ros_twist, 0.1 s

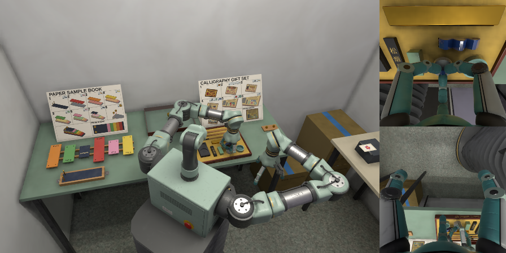R 401 -204 109, 0 0 -100, -32 95 0, 142, tips 0 -82 147, 71 41 147, -71 41 147. L 512 42 31, 0 0 -100, 98 -21 -1, 9, tips 0 12 132, 11 -6 132, -11 -6 132. Base. Camera -493 -338 1159, 62 41 -67, 56 -83 1

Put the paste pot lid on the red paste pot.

right_twist: {linear: {x: 0.000, y: 0.000, z: 0.000}, angular: {x: 0.00, y: 0.00, z: 0.00}}
right_gripper: {position: 0.142}
right_thumb: {thumb_x: 0.000, thumb_y: 0.000, thumb_z: 0.000}
right_index: {index_x: 0.000, index_y: 0.000, index_z: 0.000}
right_middle: {middle_x: 0.000, middle_y: 0.000, middle_z: 0.000}
left_twist: {linear: {x: 0.000, y: 0.000, z: 0.000}, angular: {x: 0.00, y: 0.00, z: 0.00}}
left_gripper: {position: 0.007}
left_thumb: {thumb_x: 0.000, thumb_y: 0.015, thumb_z: 0.005}
left_index: {index_x: 0.020, index_y: -0.010, index_z: 0.010}
left_middle: {middle_x: -0.020, middle_y: -0.010, middle_z: 0.010}
cmd_vel: {linear: {x: 0.000, y: 0.000}, angular: {z: 0.00}}
